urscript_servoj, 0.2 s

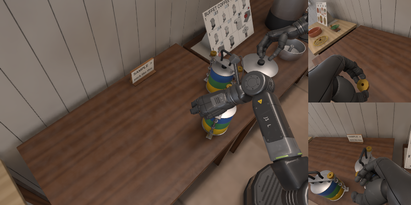R joints 79 42 -53 105 73 -69 83, 542 -72 271, -4 75 -66, 98 -10 -18, 20, tips 15 29 124, 21 65 125, 4 64 125, -12 65 121, -27 68 110. L joints 98 43 -79 87 52 -89 101, 641 270 231, 28 -21 -94, -60 -80 0, 22, tips 15 -26 124, 24 -63 126, 6 -62 125, -10 -43 56, -22 -42 51. Torso joints 247. Base. Camera 507 728 883, 35 -47 -81, -81 -58 -1
servoj([1.3756, 0.7335, -0.9175, 1.8262, 1.2788, -1.2022, 1.4513]) # right
rq_move(201) # right
set_thumb([0.015, 0.029, 0.124]) # right
set_index([0.021, 0.065, 0.125]) # right
set_middle([0.004, 0.064, 0.125]) # right
set_ring([-0.012, 0.065, 0.121]) # right
set_little([-0.027, 0.068, 0.110]) # right
servoj([1.7077, 0.7426, -1.3853, 1.5237, 0.9080, -1.5480, 1.7571]) # left
rq_move(197) # left
set_thumb([0.015, -0.026, 0.124]) # left
set_index([0.024, -0.063, 0.126]) # left
set_middle([0.006, -0.062, 0.125]) # left
set_ring([-0.010, -0.043, 0.056]) # left
set_little([-0.022, -0.042, 0.051]) # left
set_torso([0.247])
set_base([0.000, 0.000, 0.0000])

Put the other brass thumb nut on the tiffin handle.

servoj([1.3712, 0.7336, -0.9193, 1.8254, 1.2763, -1.1989, 1.4502]) # right
rq_move(200) # right
set_thumb([0.015, 0.029, 0.125]) # right
servoj([1.7383, 0.7248, -1.4059, 1.6681, 0.9298, -1.7140, 1.9484]) # left
rq_move(236) # left
set_thumb([0.016, -0.037, 0.122]) # left
set_index([0.023, -0.058, 0.124]) # left
set_middle([0.005, -0.057, 0.123]) # left
set_little([-0.021, -0.041, 0.052]) # left
set_torso([0.248])
set_base([0.000, 0.000, 0.0001])
